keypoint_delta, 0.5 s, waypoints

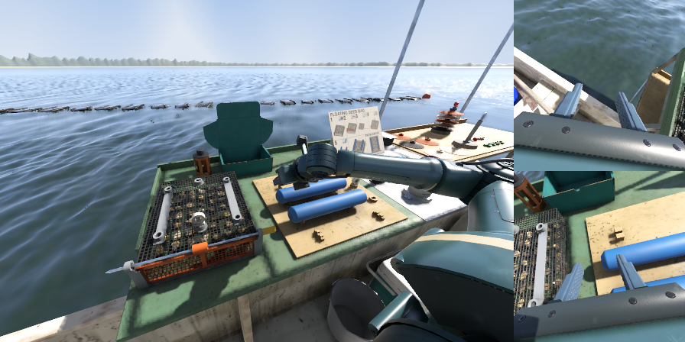R 94 325 469, -22 71 66, 95 0 31, 56. L -581 290 154, -49 67 56, 75 0 66, 56. Base. Head -27 32. Camera 486, 0 52 85, 100 0 0

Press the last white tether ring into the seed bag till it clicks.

R676505578496495503495496505 L500500500 B500500500 E500500
